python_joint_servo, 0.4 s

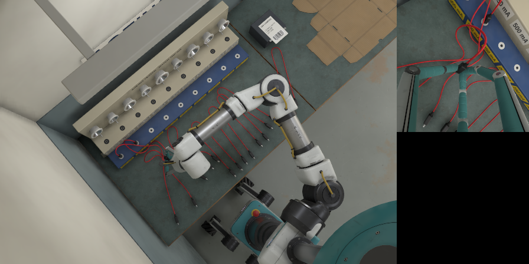R joints 110 28 -95 108 -104 76 -23, 577 34 100, 41 12 -90, 27 -96 -1, 4, tips 0 -17 197, 1 3 199, -4 2 200. Torso joints 230. Base. Camera 381 68 1525, 12 -13 -98, -76 -64 0
arm.servo_j([1.917, 0.482, -1.655, 1.876, -1.816, 1.332, -0.399])
arm.gripper.move(0.004)
arm.move_thumb(0.000, -0.017, 0.197)
arm.move_index(0.001, 0.003, 0.199)
arm.move_middle(-0.004, 0.002, 0.200)
torso.move(0.230)
base.move(0.000, 0.000, 0.000)

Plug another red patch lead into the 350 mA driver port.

arm.servo_j([1.817, 0.255, -1.634, 1.530, -1.432, 1.548, -0.358])
arm.gripper.move(0.039)
arm.move_thumb(0.000, 0.006, 0.189)
arm.move_index(-0.030, -0.018, 0.179)
arm.move_middle(0.032, -0.019, 0.178)
